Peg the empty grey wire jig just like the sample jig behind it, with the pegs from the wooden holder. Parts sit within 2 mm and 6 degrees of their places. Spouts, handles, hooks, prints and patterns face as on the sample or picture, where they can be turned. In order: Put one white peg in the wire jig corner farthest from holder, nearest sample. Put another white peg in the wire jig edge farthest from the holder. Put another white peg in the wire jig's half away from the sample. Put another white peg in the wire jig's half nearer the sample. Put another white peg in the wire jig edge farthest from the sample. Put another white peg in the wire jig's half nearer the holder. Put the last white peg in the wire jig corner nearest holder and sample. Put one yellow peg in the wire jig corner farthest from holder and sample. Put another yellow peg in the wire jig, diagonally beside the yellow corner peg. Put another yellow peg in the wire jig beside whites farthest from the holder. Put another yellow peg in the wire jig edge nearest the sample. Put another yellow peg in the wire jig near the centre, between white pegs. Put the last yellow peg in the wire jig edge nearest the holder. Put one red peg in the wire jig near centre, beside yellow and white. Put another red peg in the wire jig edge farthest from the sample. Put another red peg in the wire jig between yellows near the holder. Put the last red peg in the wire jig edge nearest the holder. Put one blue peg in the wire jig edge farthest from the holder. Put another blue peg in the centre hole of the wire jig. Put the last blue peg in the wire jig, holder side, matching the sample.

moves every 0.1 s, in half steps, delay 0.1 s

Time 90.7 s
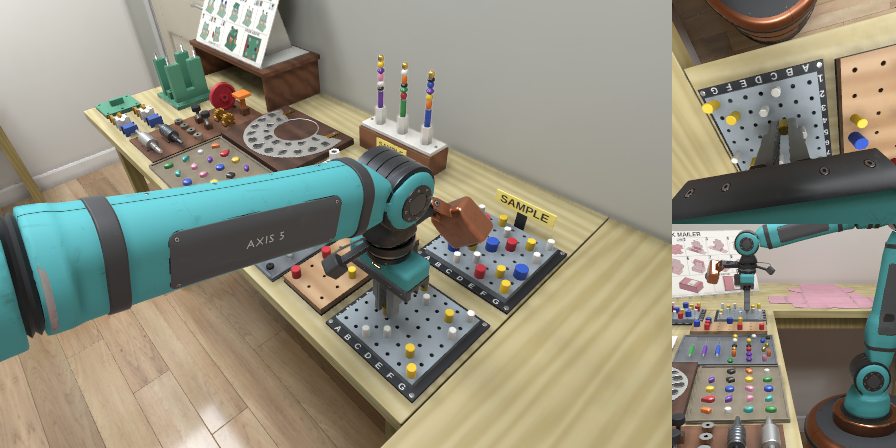C540 R512638357500600500433500574013

R499504499
R499508499
R499510499
R499512499
R500510500
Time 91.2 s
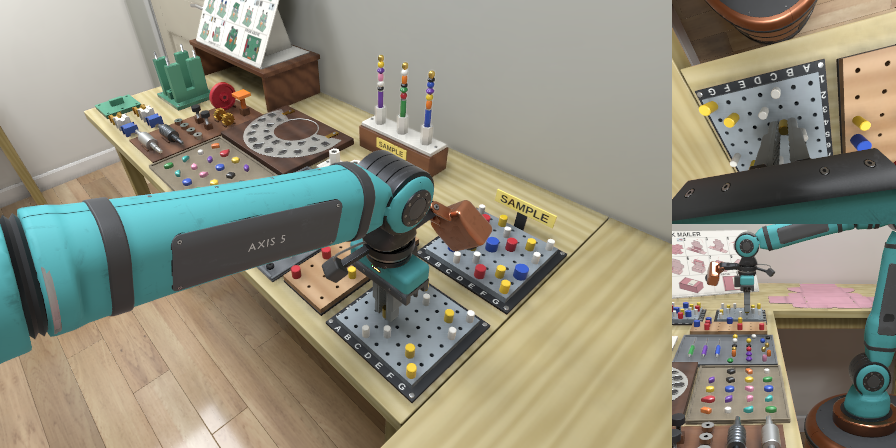C540 R512640357500600500433500574013

R499512499
R499510499
R499506499
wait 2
R499498499
hold
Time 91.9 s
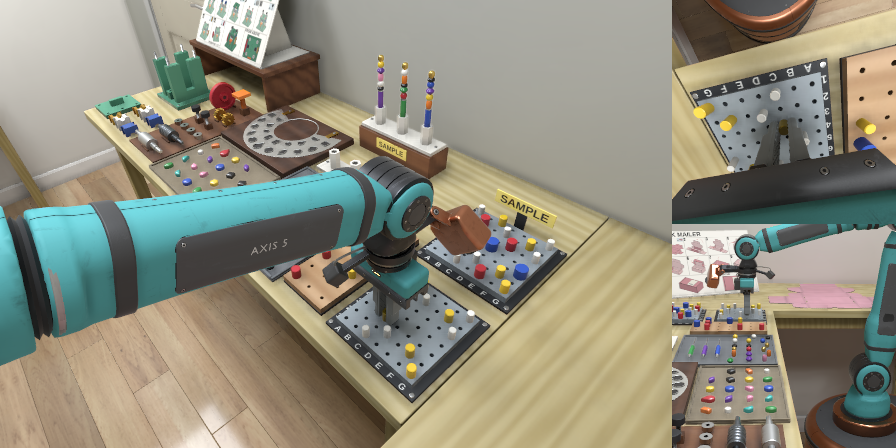C540 R513642357500600500433500574013

hold
hold
R499498499500500500511
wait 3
R499496499
R499490499
R499480499
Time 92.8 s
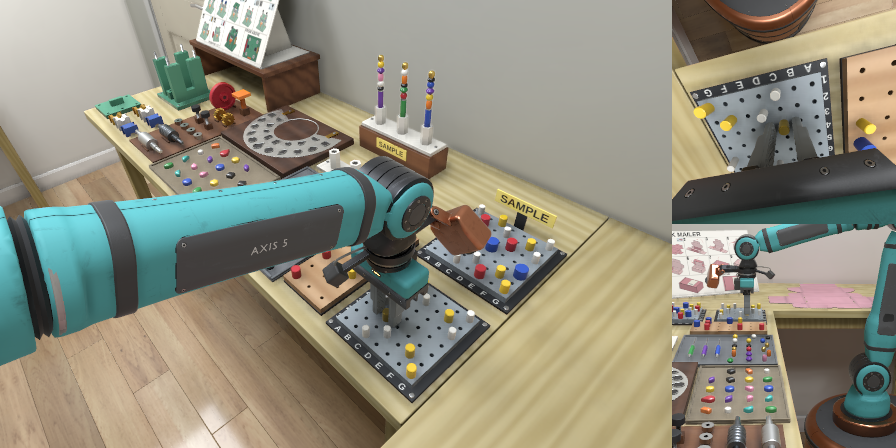C540 R512642357500600500433500574024

R499468499
R497462503
R491460513
R480466531
R465474557
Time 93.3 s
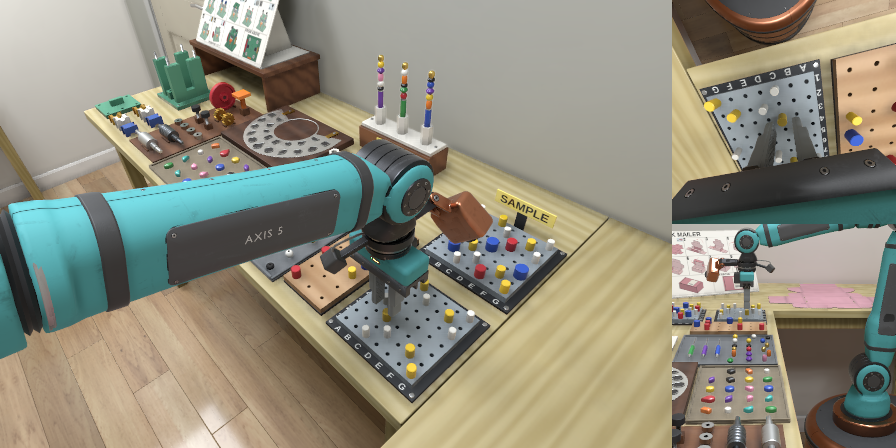C540 R512635358500600500433500574024

R453482579
R444490592
R444496592
R453506576
R466518555
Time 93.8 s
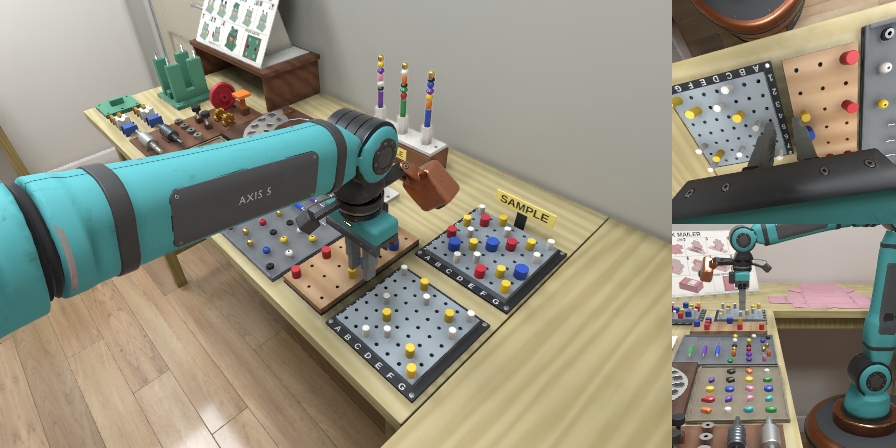C540 R502633375500600500433501574024

R482530529
R491536513
R496534502
R499528499
R500520497
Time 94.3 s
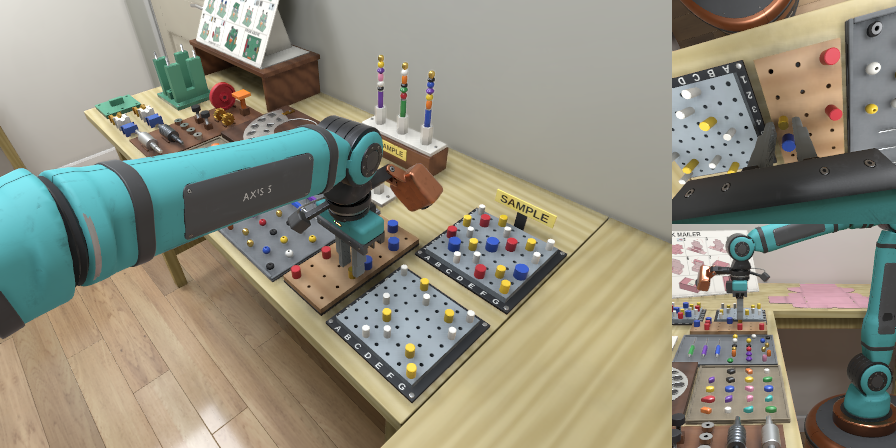C540 R499639381500600500433500574024

R500514497
hold
hold
hold
R499498499500500500476
hold
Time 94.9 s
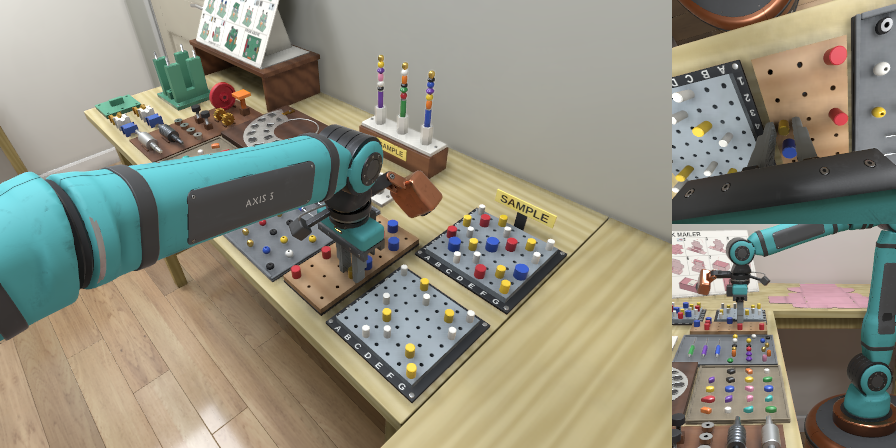C540 R499642380500600500433500574024

hold
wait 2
R500494500
R500486500
R499476499
R499464499
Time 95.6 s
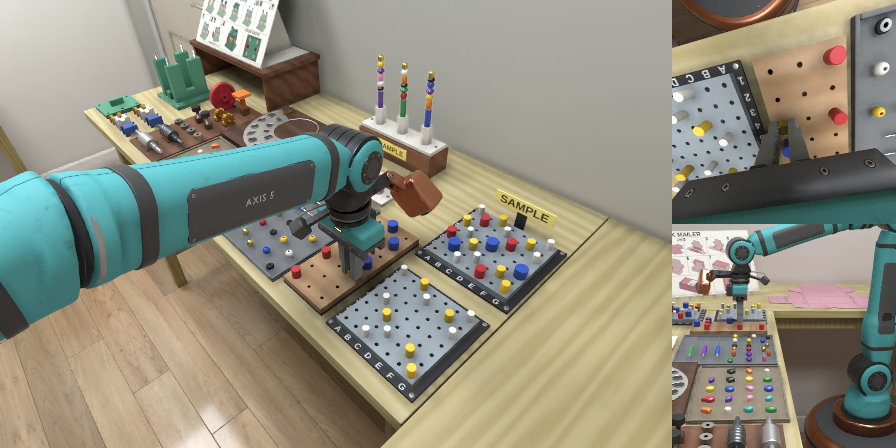C540 R499641380500600500433500574013

R507458495
R519454488
R543458477
R563466466
R570484461
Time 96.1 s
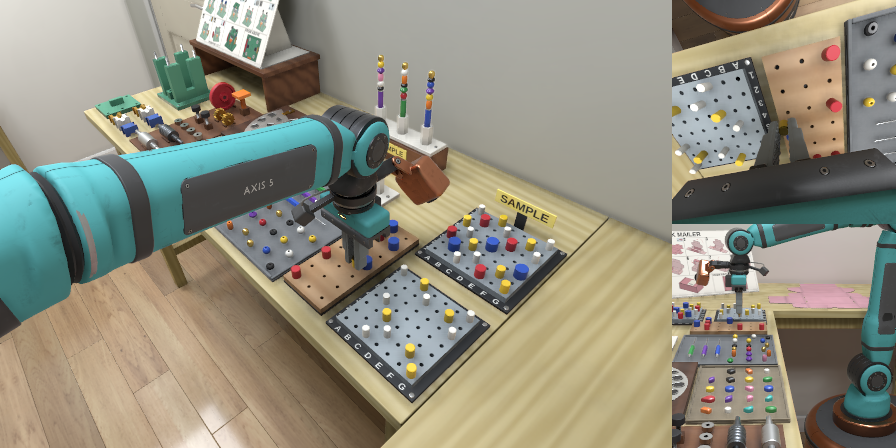C540 R501634380500600500433500574013

R562504467
R539522478
R518530489
R504530496
R500524497
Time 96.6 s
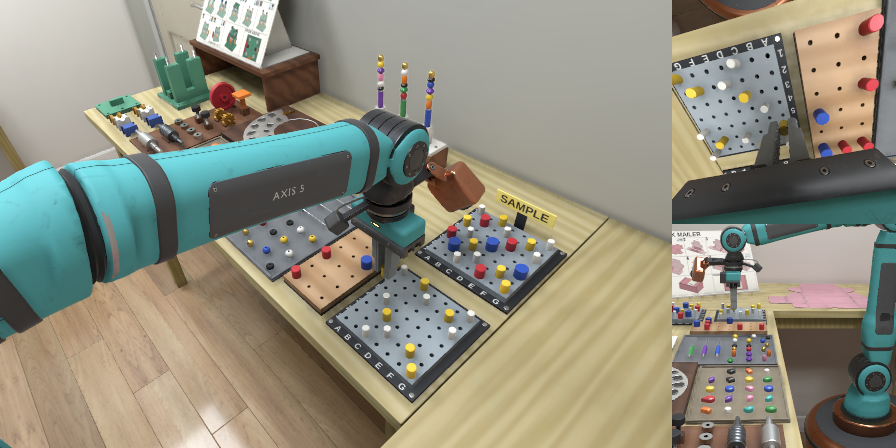C540 R513634374500600500433500574013

R499514499
R499506499
hold
hold
hold
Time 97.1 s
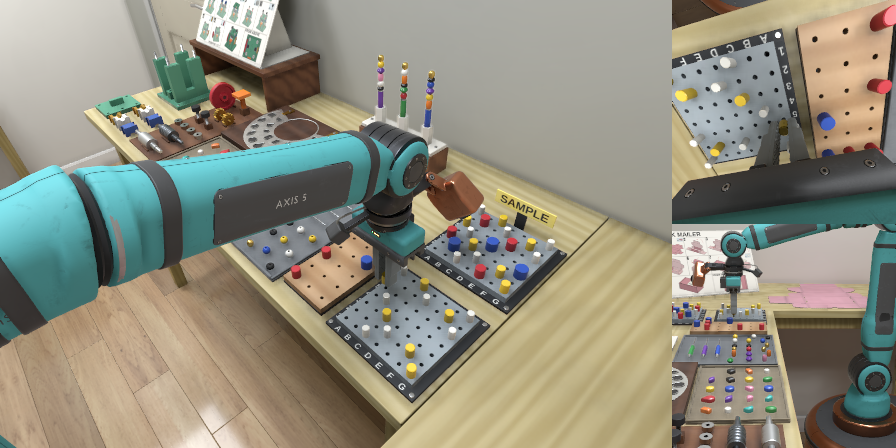C540 R513638373500600500433500574013

R499500499
R499502499
R500506497
R500508497
R499510499
R499510499
R500512500
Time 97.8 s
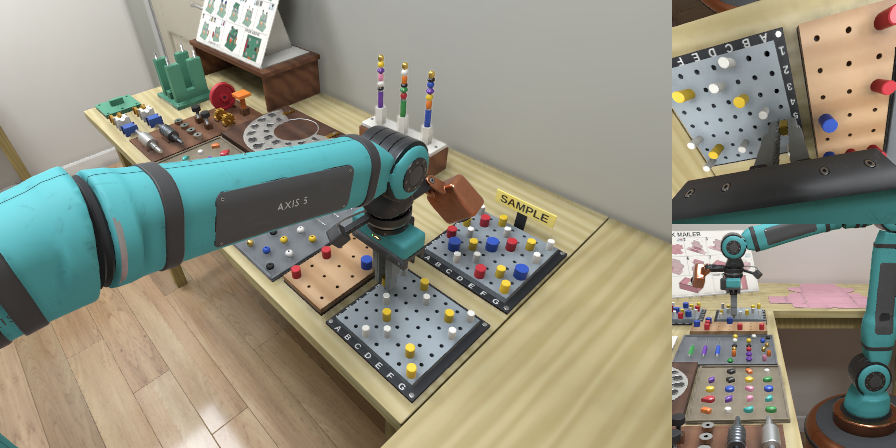C540 R513640373500600500433500574013

R500512500
R500508500
R499504499
hold
hold
R499498499
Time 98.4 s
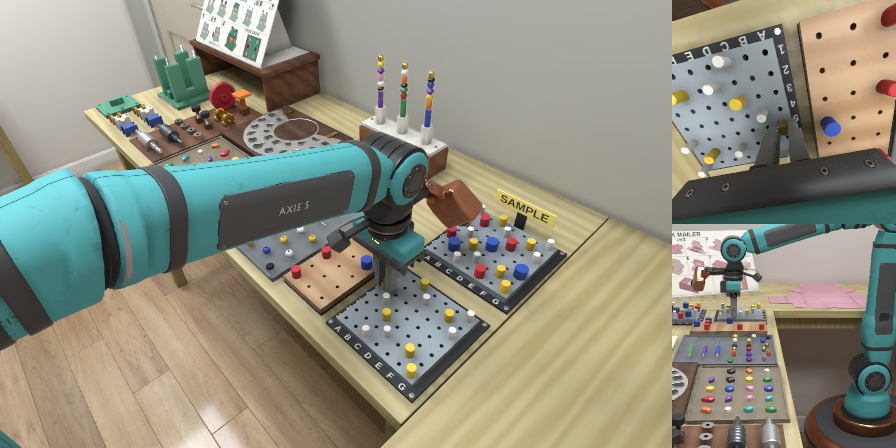C540 R513642373500600500433500574013

hold
hold
hold
R499498499500500500510
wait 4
R499490499
R499482499
R499470499
